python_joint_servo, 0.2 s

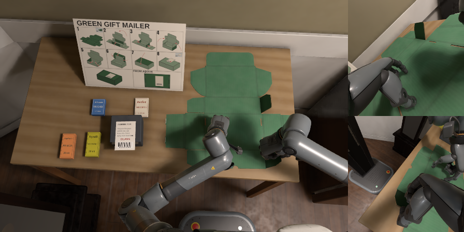R joints 28 53 -45 124 71 -89 -23, 395 -149 48, -17 -40 -90, -1 91 -41, 6, tips 18 16 110, 23 32 83, 6 44 75, -13 40 67. L joints 17 31 -50 114 6 -72 49, 501 48 18, 0 0 -100, -97 24 0, 44, tips 17 -5 123, 27 -89 123, 6 -44 75, -13 -40 67. Torso joints 659. Base. Camera 124 204 1213, 35 2 -94, 3 -100 -2
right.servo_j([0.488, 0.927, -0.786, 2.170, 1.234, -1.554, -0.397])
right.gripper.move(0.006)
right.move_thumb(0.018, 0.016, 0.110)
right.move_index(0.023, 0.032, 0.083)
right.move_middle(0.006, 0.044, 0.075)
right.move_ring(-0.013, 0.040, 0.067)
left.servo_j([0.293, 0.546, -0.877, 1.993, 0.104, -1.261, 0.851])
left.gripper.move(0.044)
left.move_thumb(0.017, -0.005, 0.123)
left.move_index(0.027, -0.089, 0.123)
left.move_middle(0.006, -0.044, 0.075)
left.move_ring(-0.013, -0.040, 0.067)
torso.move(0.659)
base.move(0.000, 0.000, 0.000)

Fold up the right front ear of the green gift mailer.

right.servo_j([0.527, 0.891, -0.817, 2.155, 1.225, -1.584, -0.368])
right.gripper.move(0.000)
right.move_thumb(0.017, 0.020, 0.108)
right.move_index(0.024, 0.032, 0.084)
left.servo_j([0.273, 0.543, -0.890, 1.966, 0.062, -1.216, 0.872])
left.gripper.move(0.030)
left.move_thumb(0.022, -0.015, 0.123)
left.move_ring(-0.013, -0.039, 0.067)
torso.move(0.658)
base.move(0.000, 0.000, 0.001)
